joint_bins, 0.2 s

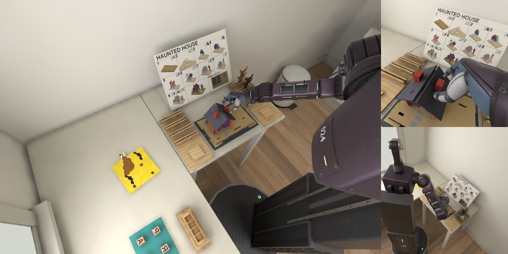R joints -35 34 7 96 16 -20 66, 305 -362 139, 33 34 -88, 73 -68 1, 26, tips 12 12 104, 12 66 106, 5 37 58, -8 35 51, -18 34 46. Torso joints 926. Base. Camera 353 242 921, 10 -50 -86, -97 -25 3

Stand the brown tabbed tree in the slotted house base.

117 134 136 141 132 124 131 81 128 128 128 128 128 128 128 127 129 128 127 131 128 129 128 128 128 128 128
